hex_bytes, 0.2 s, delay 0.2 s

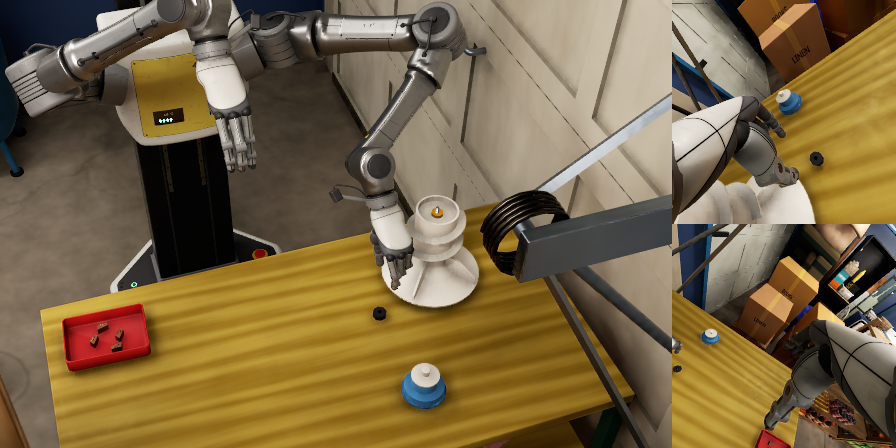R -159 1016 1225, 0 100 0, 33 0 -95, 104, tips 9 -10 133, 25 112 135, 7 113 135, -11 113 131. L 121 1416 1282, 1 100 1, -43 0 90, 35, tips 13 -15 134, 16 -85 136, 7 -47 80, -11 -43 72. Base. Camera 1544, 1 70 71, 100 -1 0

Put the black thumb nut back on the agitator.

80080080080080080000080080080080080080080080080080080080082B7F69527FD817797BA58027D87F38108497F38008007EF8008007EF800800800
